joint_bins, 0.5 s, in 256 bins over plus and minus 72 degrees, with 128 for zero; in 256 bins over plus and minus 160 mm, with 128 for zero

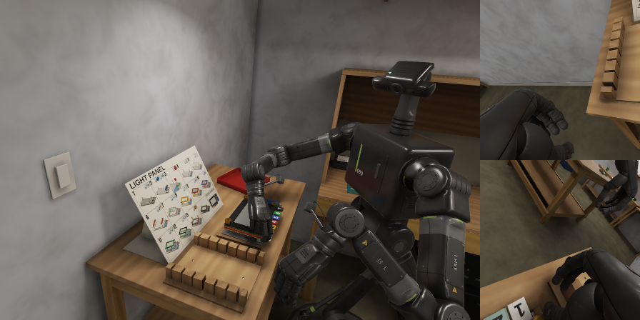R joints 63 24 -69 89 90 -65 -41, 431 26 61, -1 7 -100, -10 99 7, 26, tips 19 29 124, 24 70 125, 7 69 125, -10 40 66, -21 39 60. L joints 23 40 -6 125 29 -104 36, 432 322 124, 0 0 -100, -97 -24 0, 18, tips 15 -30 125, 21 -63 125, 4 -64 126, -13 -64 121, -27 -65 109. Torso joints 359. Base. Camera 651 785 656, -15 -92 -37, -99 14 6

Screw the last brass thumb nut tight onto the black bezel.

129 131 130 125 135 119 112 84 127 125 128 128 128 128 128 128 128 128 128 128 128 128 128 128 128 128 128 128 128 128 48 128 128 128 128 128 128 128 128 128 128 128 128 128 128 128 128 128 128 128
